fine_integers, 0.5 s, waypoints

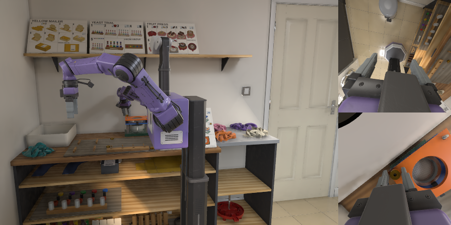R 233 -890 1016, -16 -30 -94, -88 47 0, 37. L 498 97 1208, 0 0 -100, 0 -100 0, 94. Base. Camera 273 1319 1417, -18 -97 -17, -98 18 0
23279,-89022,101560,14602,-24254,2516,3734,49850,9718,120766,-31407,-4,-8,9400,0,0,0

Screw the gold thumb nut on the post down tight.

23297,-89005,101646,19669,-20829,3513,3734,49956,9685,120695,-31410,0,4,9400,76,4,-5
